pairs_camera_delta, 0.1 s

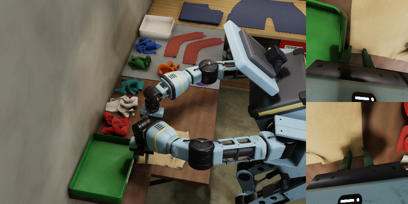R -7 123 1926, -3 75 66, -98 -15 13, 31. L -50 267 1764, -3 75 66, 98 15 -13, 31. Base. Camera 1387, 3 -75 -67

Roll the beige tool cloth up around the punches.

R: position x=-1 y=+4 z=+3 rotation rx=+0.1 ry=+0.1 rz=+0.0 grip=+1 | L: position x=+0 y=+4 z=+3 rotation rx=-0.1 ry=+0.1 rz=-0.1 grip=+1 | base forward=+0 left=+0 turn_left=+0.0
